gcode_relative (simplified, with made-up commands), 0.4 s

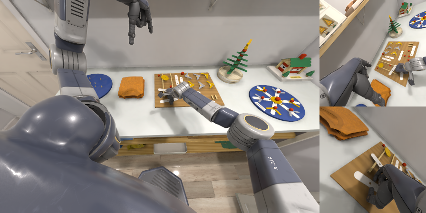R 545 241 4, 0 0 -100, 70 71 0, 10, tips 17 29 107, 18 63 108, 6 45 64, -10 42 58, -22 42 53. L 442 336 427, 0 0 -100, -100 0 0, 72, tips 15 12 123, 15 -105 124, 6 -44 75, -10 -40 67, -21 -38 63. Base. Head 32 53. Camera 96 42 585, 51 32 -80, 53 -85 0

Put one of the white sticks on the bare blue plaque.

T1 G91 G1 X0.5 Y-0.4 Z5.6 A0.0 B0.0 C0.0 S0.0
T2 G91 G1 X0.0 Y0.0 Z0.0 A0.0 B0.0 C0.0 S50.7
T2 M100 (thumb) 0.1 -14.9 1.5
T2 M100 (index) -0.3 15.9 1.4
T2 M100 (little) -0.3 -1.1 -0.9
